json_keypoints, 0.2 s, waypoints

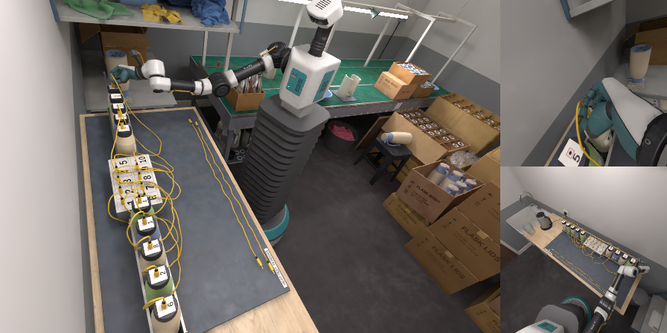R 692 -565 223, 80 -15 -58, -15 -99 4, 0, tips 19 39 104, 20 53 106, 7 45 63, -11 43 56, -22 42 51. Base. Camera 1122 546 870, -62 -39 -68, -68 71 21
{"arm": {"points": [595.5, -547.2, 293.1, 693.2, -555.0, 223.1, 690.1, -574.8, 223.9], "thumb": [18.7, 39.0, 104.0], "index": [19.6, 52.9, 106.1], "middle": [6.7, 45.1, 62.7], "ring": [-10.5, 43.4, 55.5], "little": [-22.0, 41.9, 50.9]}, "base": [0.0, 0.0, 0.000]}

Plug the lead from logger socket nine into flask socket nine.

{"arm": {"points": [597.0, -546.6, 295.1, 694.6, -554.3, 225.1, 691.6, -574.0, 225.9], "thumb": [20.0, 56.1, 94.3], "index": [22.3, 37.6, 96.4], "middle": [6.8, 44.3, 63.3], "ring": [-10.8, 43.7, 55.2], "little": [-21.4, 41.6, 51.4]}, "base": [0.1, 0.0, 0.000]}
